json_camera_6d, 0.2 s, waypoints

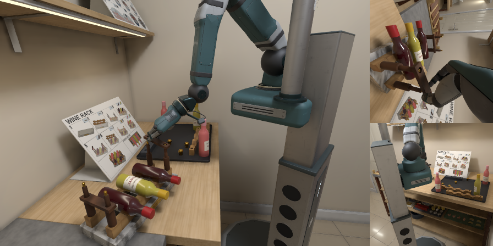R -119 55 691, -58 57 58, -51 30 -81, 10, tips 15 29 124, 15 64 125, 6 45 65. Base. Camera 462, -4 -94 -34
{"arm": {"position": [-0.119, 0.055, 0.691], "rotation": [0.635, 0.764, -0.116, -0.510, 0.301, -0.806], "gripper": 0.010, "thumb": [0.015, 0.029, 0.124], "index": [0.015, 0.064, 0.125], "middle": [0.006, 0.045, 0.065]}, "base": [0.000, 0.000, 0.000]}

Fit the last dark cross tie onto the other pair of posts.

{"arm": {"position": [-0.122, 0.057, 0.687], "rotation": [0.637, 0.762, -0.112, -0.504, 0.303, -0.809], "gripper": 0.000, "thumb": [0.015, 0.034, 0.123], "index": [0.016, 0.059, 0.124], "middle": [0.006, 0.045, 0.064]}, "base": [0.000, 0.000, 0.000]}
